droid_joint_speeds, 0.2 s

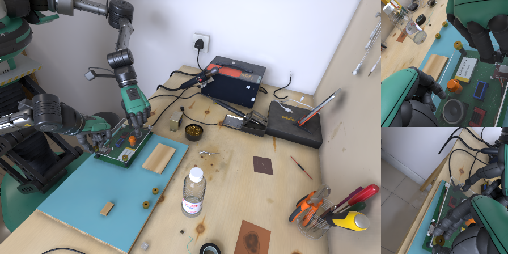R joints 52 30 -43 90 78 -82 -52, 502 -65 65, 1 0 -100, -2 100 0, 11, tips 15 31 125, 24 56 126, 6 58 125, -10 41 66, -22 39 59. L joints 82 42 -88 100 58 -52 33, 547 65 62, -3 1 -100, -84 54 3, 32, tips 15 -14 125, 15 -79 125, 6 -43 74, -10 -40 66, -22 -39 60. Torso joints 217. Base. Camera 926 -399 558, -27 72 -64, 91 41 7

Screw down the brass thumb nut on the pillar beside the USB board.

[-0.03, 0.02, 0.01, 0.06, -0.06, 0.06, 0.13, 1.00, 0.000, 0.010, -0.010, -0.005, -0.008, -0.008, 0.000, -0.006, -0.005, 0.000, 0.000, -0.015, 0.005, 0.000, -0.010, 0.00, 0.00, 0.00, 0.00, 0.00, 0.00, 0.00, 0.64, 0.000, 0.000, 0.000, 0.000, 0.000, 0.000, 0.000, 0.000, 0.000, 0.000, 0.000, 0.000, 0.000, 0.000, 0.000, 0.000, 0.000, 0.000, 0.00]
